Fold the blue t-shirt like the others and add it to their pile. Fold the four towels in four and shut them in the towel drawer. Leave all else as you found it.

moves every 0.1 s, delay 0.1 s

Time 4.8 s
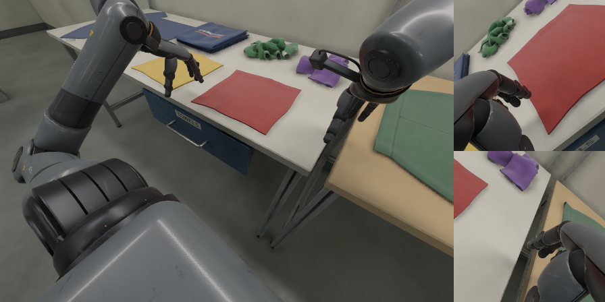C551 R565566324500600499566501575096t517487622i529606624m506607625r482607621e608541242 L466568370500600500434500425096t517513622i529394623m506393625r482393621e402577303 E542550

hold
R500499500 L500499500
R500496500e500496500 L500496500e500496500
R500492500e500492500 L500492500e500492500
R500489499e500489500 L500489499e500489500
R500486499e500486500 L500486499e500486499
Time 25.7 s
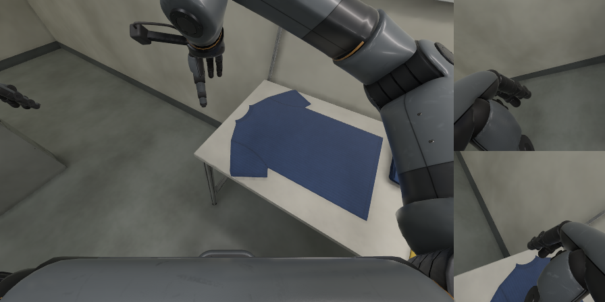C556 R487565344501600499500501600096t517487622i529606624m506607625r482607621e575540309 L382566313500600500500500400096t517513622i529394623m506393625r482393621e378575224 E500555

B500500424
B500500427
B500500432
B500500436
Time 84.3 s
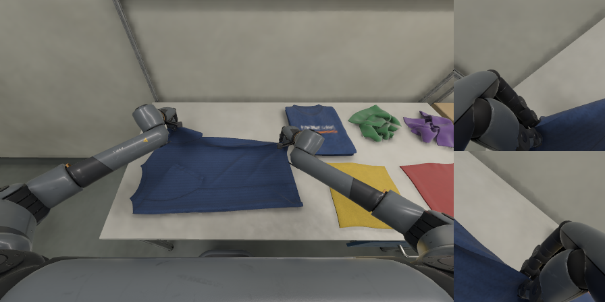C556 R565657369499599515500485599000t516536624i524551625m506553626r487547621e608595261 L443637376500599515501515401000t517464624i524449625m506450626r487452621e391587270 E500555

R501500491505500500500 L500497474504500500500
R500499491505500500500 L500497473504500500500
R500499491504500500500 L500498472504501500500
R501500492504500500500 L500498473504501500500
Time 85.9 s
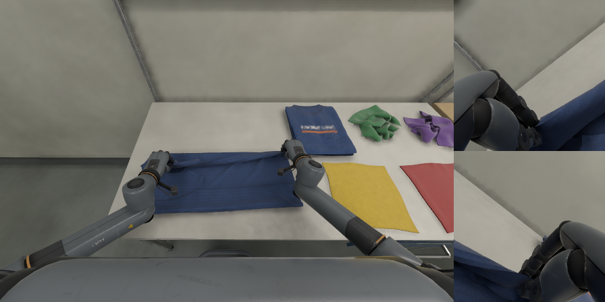C556 R565660358499591543500457591000t515537623i524551625m506553627r487547621e601608237 L442650335500590543501543410000t516463624i524449625m506450626r487452621e387594226 E500555

R500507496504500500500i498475487 L499520484503500500500
R501508496504500500500 L500521484503501499500
R501507497503500500500 L500520485503501499500
R500507497503500500500 L500518488503500500500
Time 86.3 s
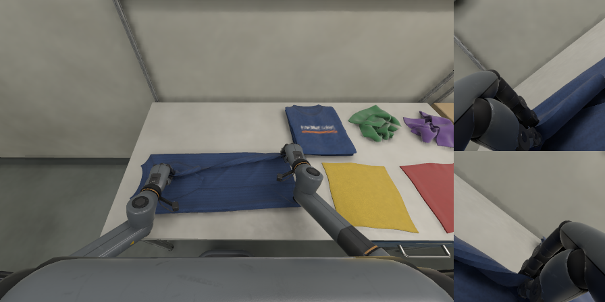C556 R565663357499588547500453588000t515537624i524552625m506553627r487547621e595612232 L442659328500588547500547412000t516463624i524449625m506450626r487452621e391597217 E500555

R500506498m500481490 L500514491503500500500
R500505498501500500500 L499511494
R501502500501500500500 L499506497
hold
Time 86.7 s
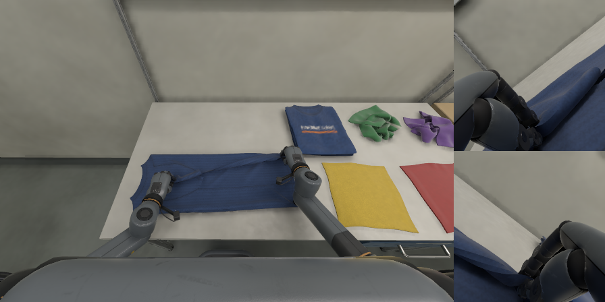C556 R565665357499587550500450587000t515537624i524551625m506553627r487547621e590614230 L442664325500587550500550413000t516463624i524449625m506450626r487452621e394598215 E500555

hold
hold
R500497500498500500500t507537480i498479489m500485491r500503501 L500499500498500500500t506462480i498523489m500512493r500497500
R499496500496500500500t504516493i500497497m500501496r499509501 L500498500496500500500t503484493i500504497m500496498r499491500
R499497500495500500500t502489500i502517500m500518498r498527502 L500497500495500500500t501510499i502483500m500477501r498473502
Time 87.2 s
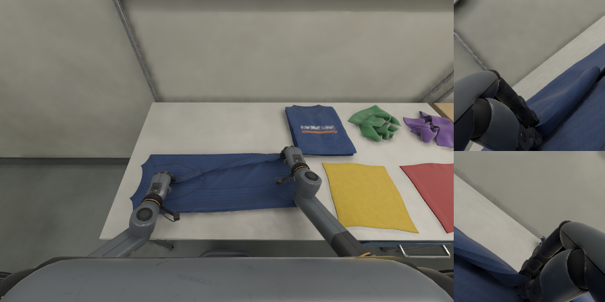C556 R565664357499588548500452588000t515537624i524552625m506553627r487549621e594612232 L442663325500588548501548412000t516463624i524449625m506449626r487451621e393598215 E500555

R500498500495500500500t501478500i502521500m500521498r498526500 L500497500495500500500t500520500i502477500m500476499r498474500
R500497499495500500500t501474501i502524500m500520499 L500497500495500501500t500525500i502478499m500480499
R499497499495500500500t500485500i501514499m500511499 L500497499495500501500t500516500i501486499
R499497499494500500500t500496500i500505500m500504500r500503499e517487512 L500498499495500500500t500505500i500495500
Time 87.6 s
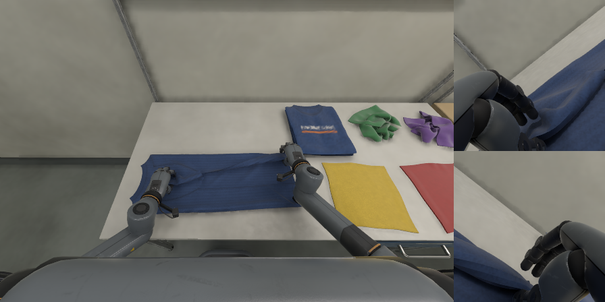C556 R565664356499591541500459591041t517517623i526575625m506575624r485575621e601608235 L442662325500591541500541409040t517482623i526426625m506425625r485425621e391596217 E500555

R500497500495500500500 L500497500495499500500i500499500r500499500
R500497500495500499500 L500497500495500500500
R500497499495500500500 L500498499495500500500
R499497499495500500500 L499498500495500500500
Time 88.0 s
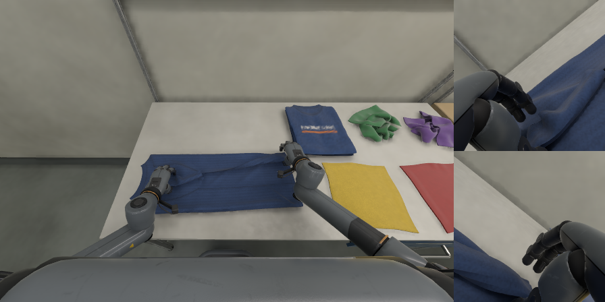C556 R565663355500594534500466594045t517516624i526577625m506577625r485577621e606603240 L442661324500594534500534406045t517484624i526423625m506423624r485423621e388594220 E500555

R499497499495500500500 L499497500495500500500
R499497500494499500500 L500497500495500500500
R500498500494499500500 L500498500495500501500
R500497500495500500500 L500498500495500501500
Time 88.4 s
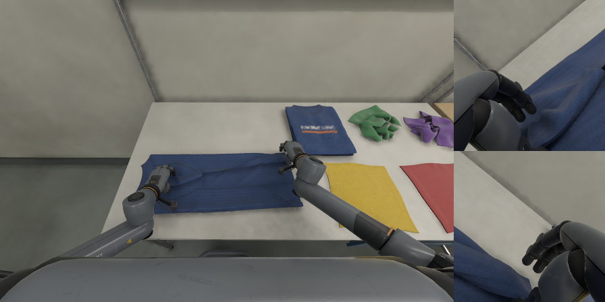C556 R565662355500597526500474597044t517516624i526577625m506577625r485577621e609599244 L442660324500596527500527404044t517484624i526423625m506423624r485423621e386592224 E500555

R500497499496500500500 L500498499495500500500
R500498499497500499500 L500498499
hold
hold
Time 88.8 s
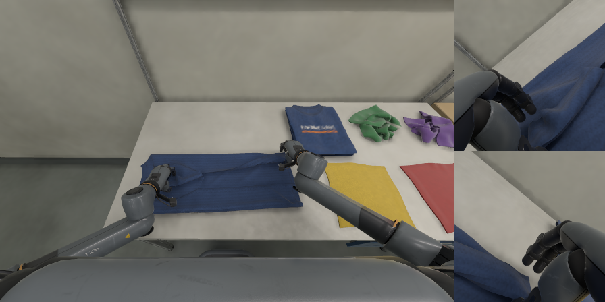C556 R565661354500598521499479598044t517516624i526577625m506577625r485577621e611598246 L442660324500598521500521402044t517484624i526423625m506423624r485423621e384590226 E500555

hold
R500498501498500500500 L500499503497499500500
R499496501495500500500 L500497506494499500500
R498495503491500501500 L500496510491500500500
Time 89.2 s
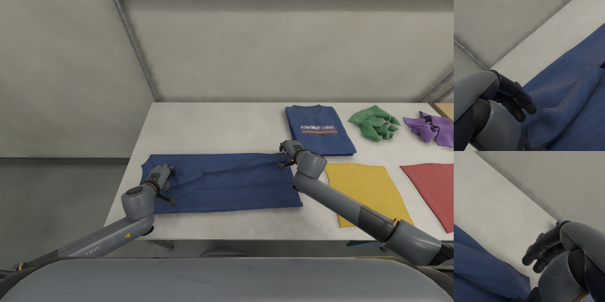C556 R565660355500598518500482598044t517516624i526577625m506577625r485577621e611596248 L442659325500598518501518402044t517484624i526423625m506423624r485423621e384590229 E500555

R498495504489500501500 L500496511489500500500
R498495503487500500500 L501496512487500501500
R497496502486500500500 L501496512486499501500
R497497503485500500500 L501497510485499500500
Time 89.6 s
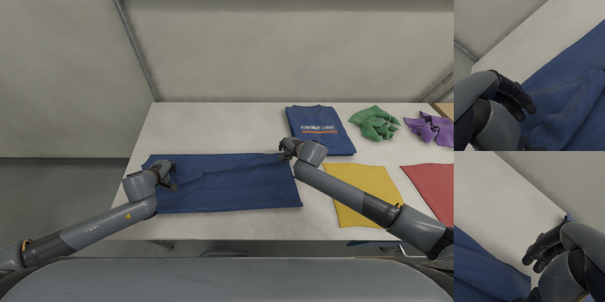C556 R564659355500600501500499600044t517516624i526577625m506577625r485577621e613591257 L443658328500600501501501400044t517484624i526423625m506423624r485423621e382587241 E500555

R497499503485500500500e497489527 L501499509485500500500
R496502503485500500500 L501502509485500500500
R496506503485500500500 L501505507485500500500e505499527
R496510501486500500500 L501508505487500500500e506500524
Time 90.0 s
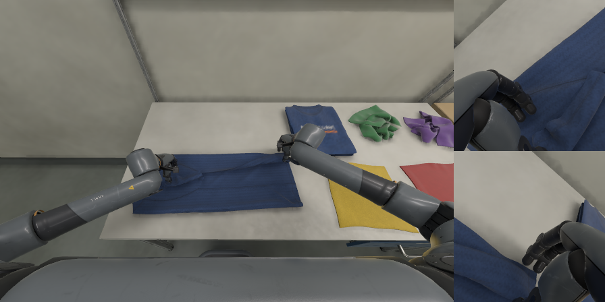C556 R562659355500598478500522598044t517516624i526577625m506577625r485577621e610588268 L443659331500598478501478402044t517484624i526423625m506423624r485423621e384587253 E500555

R497510500489500500500 L501509503489500500500
R498507497 L502506497
R499503494 L502502491498500500500
R500500490500500500500 L500500485
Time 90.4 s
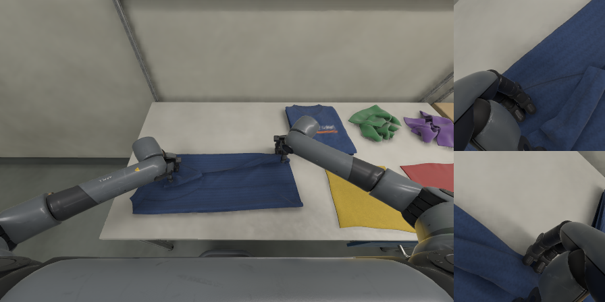C556 R561663354500594466500534594044t517516624i526577625m506577625r485577621e608588271 L444661330500594465500465406044t517484624i526423625m506423624r485423621e385587256 E500555

R500499487 L500499482
R500500485 L500499480
R501500483 L500500478
R501500482 L501500477
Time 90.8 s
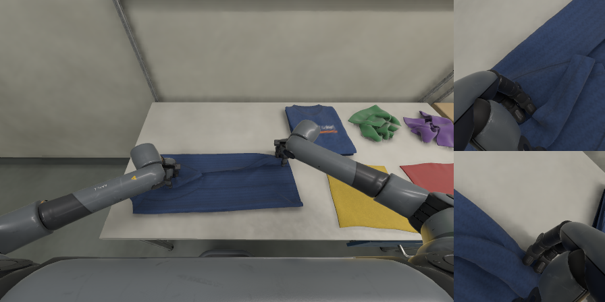C556 R561662348500594466500534594044t517516624i526577625m506577625r485577621e611588267 L444661323500594465500465406044t517484624i526423625m506423624r485423621e383585251 E500555

R500500482 L500500476
R500500482 L500500476
R500500483 L500500478
R500500486 L500500482
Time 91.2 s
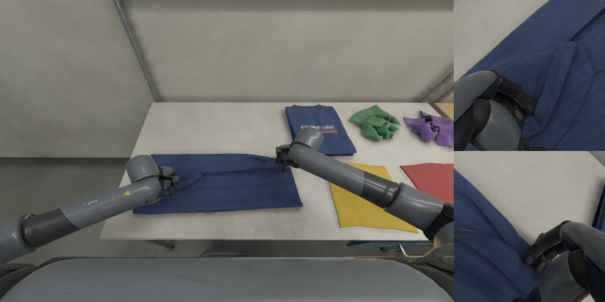C556 R561662340500594466500534594044t517516624i526577625m506577625r485577621e614587262 L444661313500594466501466406044t517484624i526423625m506423624r485423621e380583245 E500555

R500500488 L499500485
R500500490501500500500 L500500488501500500500
R499498492502500500500 L500498492502500500500
R499493493503500500500 L499494493503500500500
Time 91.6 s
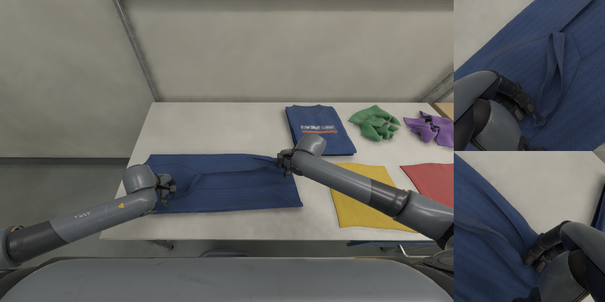C556 R561662335500594467500533594044t517516624i526577625m506577625r485577621e616586258 L444661307500594467501467406044t517484624i526423625m506423624r485423621e379581240 E500555

R499489493504500500500 L498490495504500500500
R498484494505500500500 L498486496505500500500
R497481495505500500500e508489493 L497483496505500500500
R497481496504500500500 L498483497504500500500
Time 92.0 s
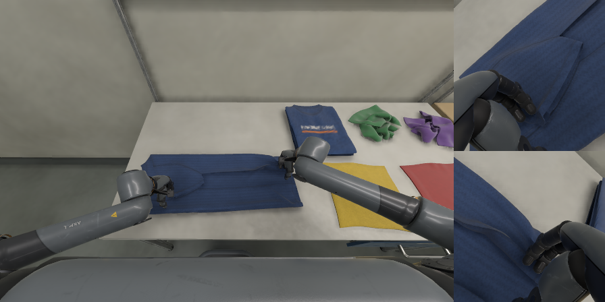C556 R561657333500596474500526596044t517516624i526577625m506577625r485577621e619583254 L443656305500596473501473404044t517484624i526423625m506423624r485423621e376575237 E500555

R497483497504500500500 L498484498504500500500
R498486498503500500500 L498487499503500500500
R499489499 L499491500502500500500
R500494500501500500500 L500496499
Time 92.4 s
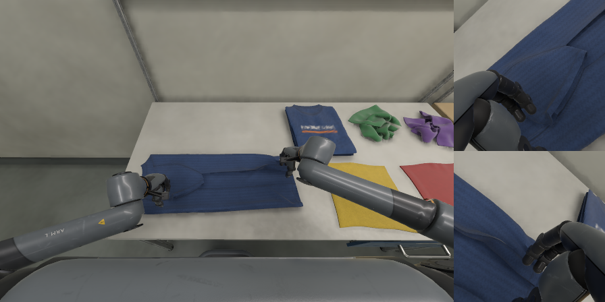C556 R560650332500598479500521598044t517516624i526577625m506577625r485577621e621580253 L442649304500598479501479402044t517484624i526423625m506423624r485423621e375570235 E500555

hold
hold
B500500501
B500500511
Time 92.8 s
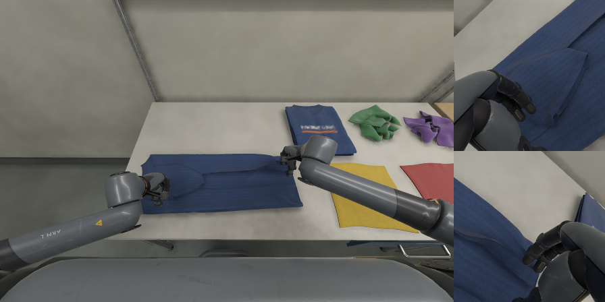C556 R560649332500598479500521598044t517516624i526577625m506577625r485577621e621580252 L442649304500598479501479402044t517484624i526423625m506423624r485423621e375570235 E500555

B500500529
R499500500 L499500500 B500500546
L498500500 B500500553
R497500500 B500500548
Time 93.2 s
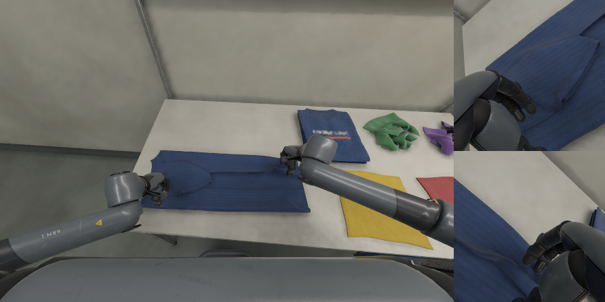C556 R559649332500598479500521598044t517516624i526577625m506577625r485577621e621580252 L442649304500598479501479402044t517484624i526423625m506423624r485423621e375570235 E500555

R499500500 B500500534
B500500514
R503500499 L502499500
hold
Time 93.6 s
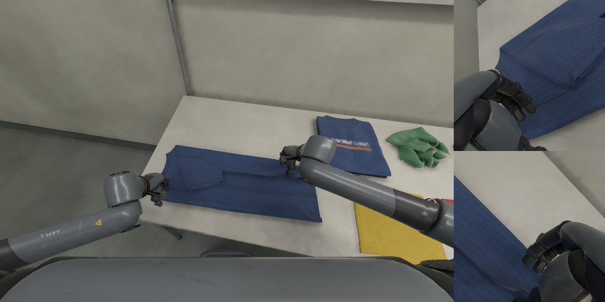C556 R560649332500598479500521598044t517516624i526577625m506577625r485577621e621580253 L442649304500598479501479402044t517484624i526423625m506423624r485423621e375570235 E500555

hold
hold
hold
R500500500
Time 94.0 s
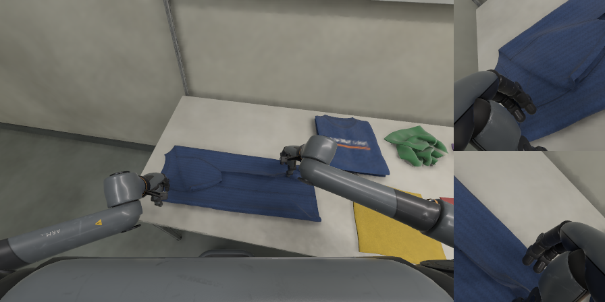C556 R560649332500598479500521598044t517516624i526577625m506577625r485577621e621580252 L442649304500598479501479402044t517484624i526423625m506423624r485423621e375570235 E500555

hold
hold
hold
R494498497501499500500t500498500i500502500m500502500r500502500 L499498506501503500500t500503500i500497500m500497500r500497500
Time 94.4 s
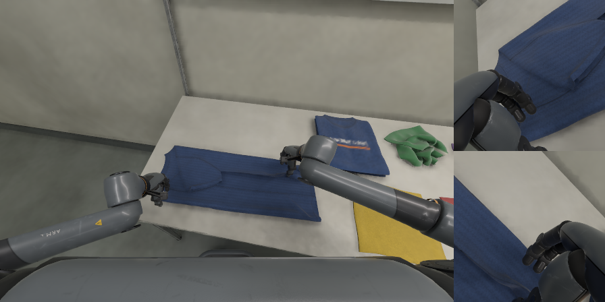C556 R560649332500598479500521598044t517516624i526577625m506577625r485577621e621580252 L442649304500598479501479402044t517484624i526423625m506423624r485423621e375570235 E500555

R488496493501497500500t500492500i501508500m500507500r499508500 L498496513501506500500t500508500i501492500m500492500r499492500
R482494490502496500500m500508500 L497494521502509499500r499492500
R476493488502495500500 L496492527502512499500
R470492486503494500500m500502500 L496492530503515499500
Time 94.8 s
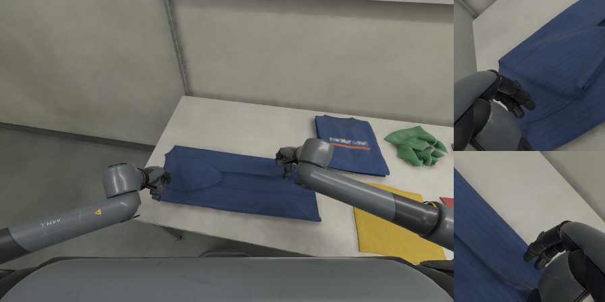C556 R552647328501598482494518598059t517509624i527585625m506585625r484585621e620582252 L441647313498598481488481403059t517491624i527416625m506415624r484415621e374568239 E500555

R466492486503493501500 L496492533504516499500
R464493486503492501500 L496493533504517498500
R463494487503492500500 L496494531503517498500
R462496488503493500500 L497495529503516499500
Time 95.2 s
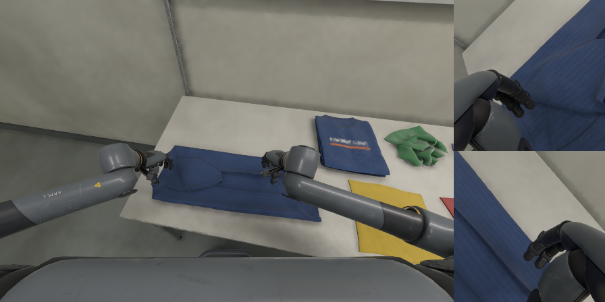C556 R537644322502599487483513598060t517508624i527585625m506585625r484585621e616588254 L439644327496599487462486408060t517491624i527415625m506415624r484415621e374565247 E500555

R461497489503493501500 L499496528504516499500
R460498490503491501500e483516514 L500498527503517499500
R459499492503488501500e482514517 L500499526503517498500
R457501493502486501500e480514519 L501500525502517498500
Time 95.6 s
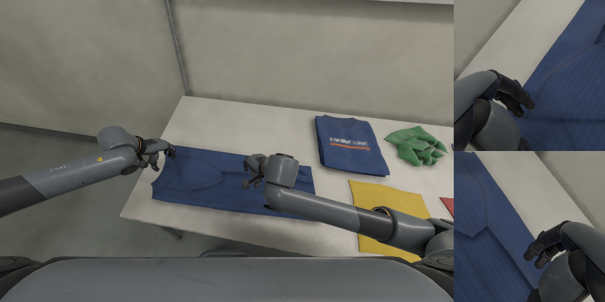C556 R519643318503600492469508595060t517508624i527585625m506585625r484585621e608596260 L439643339495600493440491420060t517491624i527415625m506415624r484415621e376565255 E500555

R456503494502484501500 L501501524502516498500
R454503496502483502500 L501503523502516498500
R451504496502483502500 L502504522502517498500
R451505496501483502500 L502504521501517499500
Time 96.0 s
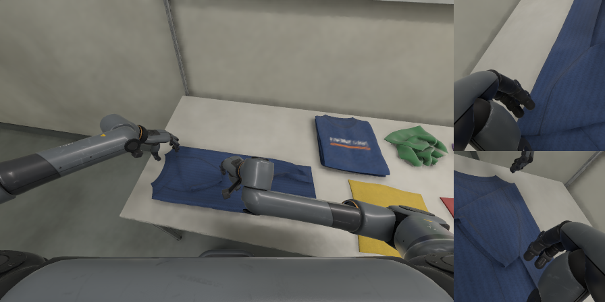C556 R499644316503600496447505585060t517508624i527585625m506585625r484585621e597602269 L440644349497600496422495438060t517491624i527415625m506415624r484415621e379567264 E500555

R450505497501483502500 L501504520501517499500
R451505498502483502500e470503524 L502505519502517498500
R451506497502483502500 L502506518502517498500
R452506497502483502500 L502507516501518499500
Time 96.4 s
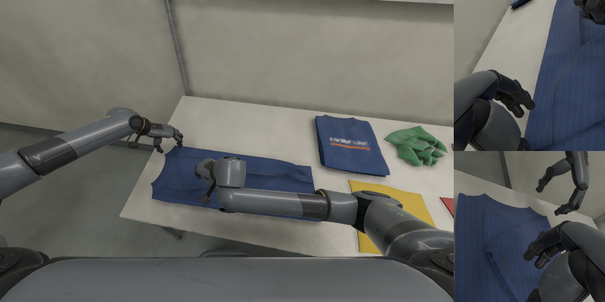C556 R477647315501600499427502568060t517508624i527585625m506585625r484585621e583604280 L441647358499600499408499460060t517491624i527415625m506415624r484415621e385572273 E500555

R454507497501483501500 L503507514501518499500e517507521
R455508496500483501500 L503508513501517500500
R454509496500483501500 L503509513500517500500
R455511496500483501500 L502511511500517500500
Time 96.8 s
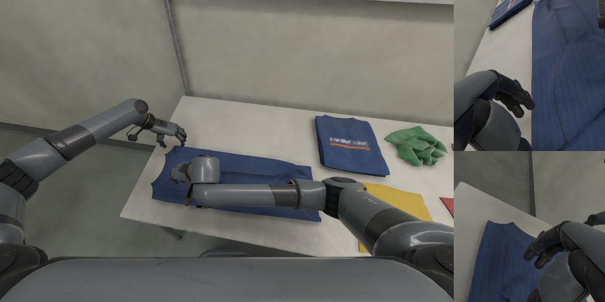C556 R457651313501600500411501546060t517508624i527585625m506585625r484585621e567602288 L442651364500600500401500486060t517491624i527415625m506415624r484415621e394576283 E500555

R456512497500483501500 L502511511500517501500
R459512497500484501500 L502512509500516501500
R465511497500486501500 L502511507500513500500
R473509498500489501500 L502509505500510500500
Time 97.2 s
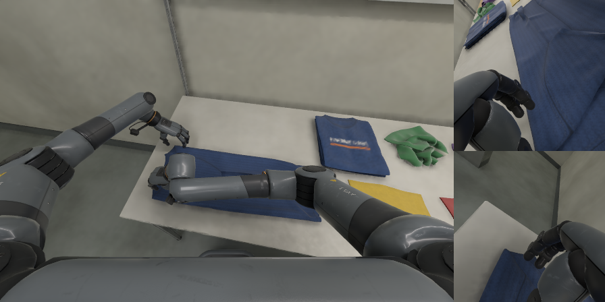C556 R439656312501600500403501524060t517508624i527585625m506585625r484585621e551598293 L443656367501600500400501510060t517491624i527415625m506415624r484415621e405579291 E500555

R481506499500493501500 L501506503500508501500
R490503499500496501500
L501500500
hold
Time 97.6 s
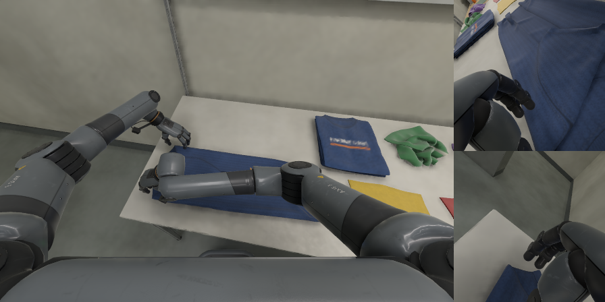C556 R434658311500600501401500516060t517508624i527585625m506585625r484585621e545597293 L444658368500600500401500517060t517491624i527415625m506415624r484415621e409579294 E500555

hold
R502501499 L501501501
R504503499 L503503501
R506505498499501500500 L505505501
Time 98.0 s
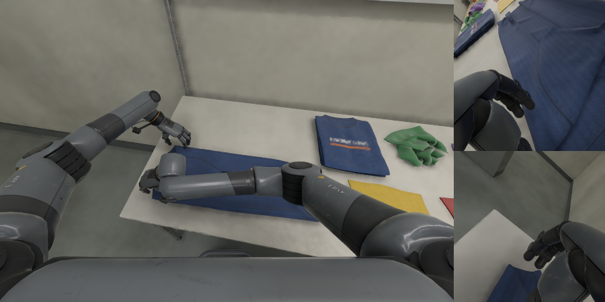C556 R435658311500600500401500516060t517508624i527585625m506585625r484585621e546597293 L444658369500600500401500517060t517491624i527415625m506415624r484415621e410580295 E500555

R507507498 L506507501
R507509498 L506508501
R506510498 L504509500
R503510498 L502510500501501500500
